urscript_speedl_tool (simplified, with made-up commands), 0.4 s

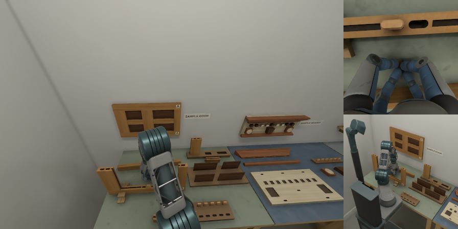R -146 765 454, 0 100 0, -71 0 70, 21, tips 0 -20 155, 12 0 155, 0 20 155, -10 0 155. Base. Camera 785, 0 52 86, 100 0 0

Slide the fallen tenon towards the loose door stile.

speedl(in_tool([0.002, 0.000, -0.005, 0.00, 0.00, -0.07]), a=5)
rq_move(245)
set_thumb([0.000, 0.000, 0.000])
set_index([0.005, 0.000, 0.000])
set_middle([0.000, 0.002, 0.000])
set_ring([-0.007, 0.000, 0.002])
set_base([0.000, 0.000, 0.000])
